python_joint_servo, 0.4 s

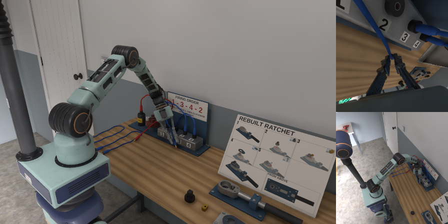R joints -12 58 1 80 -37 60 -6, 582 -15 68, -6 -53 -85, 69 -63 35, 14. Torso joints 451. Base. Camera -338 -742 737, 70 59 -40, 65 -76 1
arm.servo_j([-0.217, 1.005, 0.019, 1.396, -0.637, 1.049, -0.110])
arm.gripper.move(0.014)
torso.move(0.451)
base.move(0.000, 0.000, 0.000)

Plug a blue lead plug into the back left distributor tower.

arm.servo_j([-0.225, 0.758, 0.064, 1.610, -0.547, 0.926, 0.019])
arm.gripper.move(0.000)
